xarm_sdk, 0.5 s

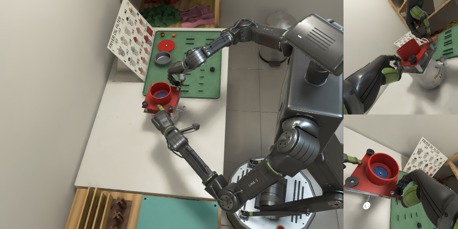R 560 -151 948, 0 0 -100, 97 -24 0, 20, tips 15 28 124, 24 63 126, 7 63 125, -10 43 55, -22 42 51. L 584 35 896, 41 -40 -82, -59 57 -57, 0, tips 33 -78 95, 29 -110 121, 5 -40 64, -10 -38 58, -22 -37 55. Base. Camera 199 757 2087, 24 -52 -82, -95 -29 -9
right.set_servo_cartesian([560.3, -151.1, 947.6, 180.0, -0.3, 76.2])
right.set_gripper_position(177)
right.move_thumb(15.3, 28.1, 124.1)
right.move_index(23.8, 62.8, 125.5)
right.move_middle(6.7, 63.4, 125.2)
right.move_ring(-10.1, 43.4, 55.5)
right.move_little(-22.1, 41.6, 50.6)
left.set_servo_cartesian([583.9, 35.0, 895.8, -145.3, -0.3, -133.9])
left.set_gripper_position(0)
left.move_thumb(32.7, -78.1, 94.6)
left.move_index(28.8, -110.1, 121.4)
left.move_middle(5.5, -40.0, 63.6)
left.move_ring(-9.8, -38.0, 58.4)
left.move_little(-22.3, -37.4, 54.7)
base.move(0.0, 0.0, 0.0)

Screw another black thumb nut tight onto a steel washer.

right.set_servo_cartesian([559.9, -145.4, 937.7, 179.4, -0.7, 76.2])
right.set_gripper_position(45)
right.move_thumb(16.4, 39.2, 121.1)
right.move_index(22.5, 55.9, 123.5)
right.move_middle(6.6, 58.3, 123.2)
right.move_ring(-10.2, 43.6, 55.4)
right.move_little(-21.8, 41.6, 50.5)
left.set_servo_cartesian([584.0, 35.1, 895.7, -145.3, -0.3, -133.9])
left.move_thumb(32.7, -78.0, 94.6)
left.move_index(28.3, -110.0, 121.0)
left.move_middle(5.4, -40.0, 63.5)
left.move_ring(-9.8, -38.1, 58.2)
left.move_little(-22.0, -37.6, 55.0)
base.move(-0.1, 0.1, 0.0)
